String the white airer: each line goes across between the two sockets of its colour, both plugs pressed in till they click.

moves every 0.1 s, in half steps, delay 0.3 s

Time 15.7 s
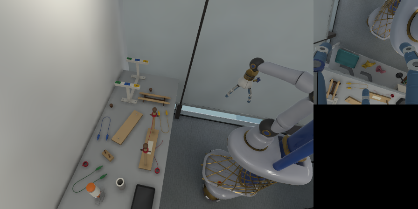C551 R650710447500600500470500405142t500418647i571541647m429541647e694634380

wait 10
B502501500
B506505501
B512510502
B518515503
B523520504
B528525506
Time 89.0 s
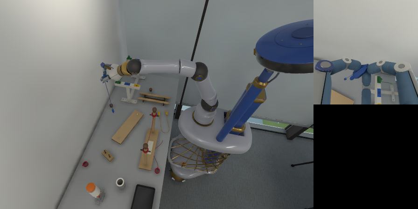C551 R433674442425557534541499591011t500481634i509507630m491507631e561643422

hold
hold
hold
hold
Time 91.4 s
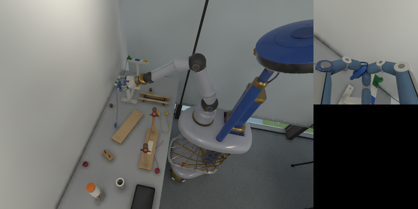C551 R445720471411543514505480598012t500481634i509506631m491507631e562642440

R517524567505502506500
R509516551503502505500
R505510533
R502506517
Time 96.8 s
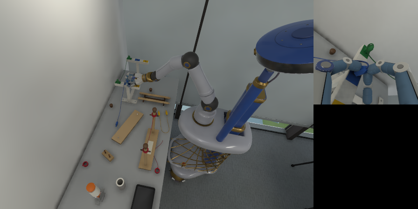C551 R454734495410540518510480597008t500483632i507506630m495508630e555649452

hold
hold
hold
hold
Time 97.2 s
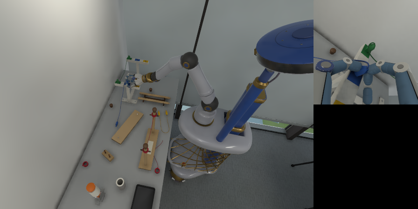C551 R454736495410540517510480597008t500483632i507507630m495508630e554649452

R503508501
R503502501
R505500502
R505498502
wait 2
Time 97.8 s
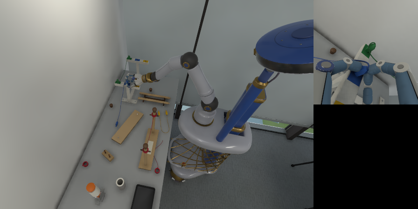C551 R454736494410541517510480597008t500483632i507507630m495508630e555649452

R503498501t500510494i491493492m508492492
Rt500500499i499500500m501500500
Rt500499500i501500500m499500500
R500496500t500499499i501501500m499501500
R502494499t500499499i502501499m498501499
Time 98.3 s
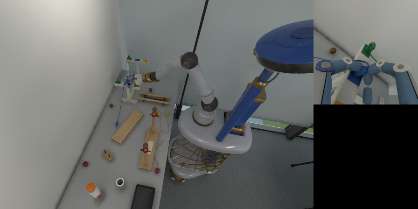C551 R454735494410541517510480597009t500483633i507507630m495508630e555649452

R508490498t500498499i502501500
R514486497t500492499i510504501m488504500
R518480496t500487501i515507502m483506502
R525476492499502503500t500491500i515506502m484505502
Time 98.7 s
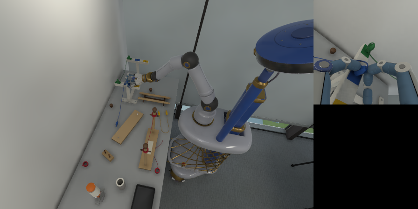C551 R455735494410541518510480597013t500480632i508508630m493510630e555649452

R527470487498506505500t500496501
R517468480495512509500
R506472475493518512500t500501500
R493478472490522516500m499500500
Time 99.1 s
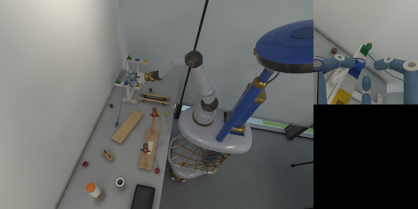C551 R460730493410539519511480597041t500469633i523514632m477515632e560645450

R486480471488526517500i501500500
R481486471488528517500e483502457
R477490471487528515500
R474496470483528515500
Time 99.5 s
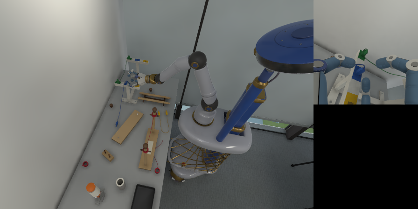C551 R460724488410531529527488596044t500469633i526515632m474515632e563642444

R474502470479530517500
R473508468476532514500
R473516467472532511500
R474522466469532509500
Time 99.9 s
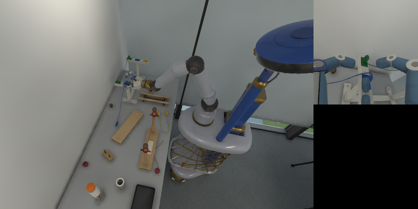C551 R455722482414525545547504588044t500470633i526515632m474515632e559644436

R475528468467530505500
R476532469467528501500
R479534470468526498500
R481536469469524495500
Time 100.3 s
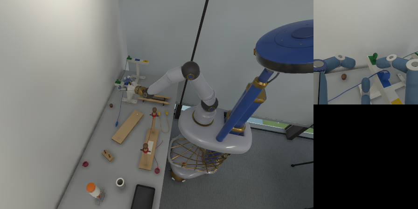C551 R449726475424530558565526572044t500470633i526515632m474515632e553648429

R482538469468524493500
R482542464469524491500
R482550460470522488500
R481562452465522484500
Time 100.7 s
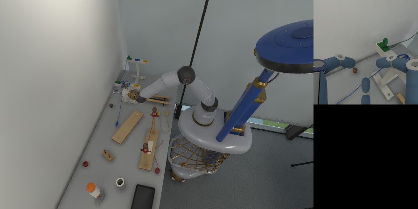C551 R445734468437546562577539550044t500470633i526515632m474515632e547652425

R482570444461522479500
R484572441455518475500
R486568444452512475500
R490560452451506473500
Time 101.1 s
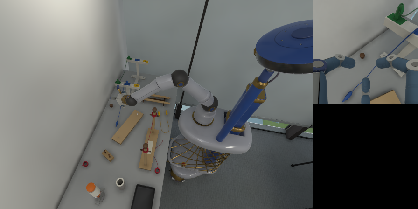C551 R441747458453567558588540525044t500470633i526515632m474515632e539659425

R492554457450502471500
R493550463448502472500
R496550469449502474500e464588571
R498556472453500476500e466602568
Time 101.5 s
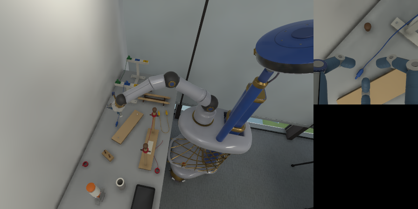C551 R438762445473591533596526505044t500470633i526515632m474515632e530671434

R497560481459502480500e471608550
R499554489471502487500e479586530
R500544496486502494500e491554513
R501524497
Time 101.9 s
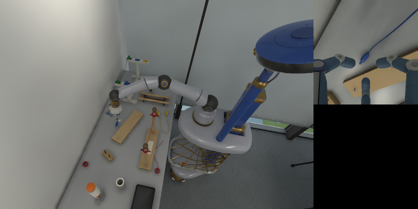C551 R438774437492600498600508498044t500470633i526515632m474515632e522689448

hold
R501500502500500500500
R501498502
hold
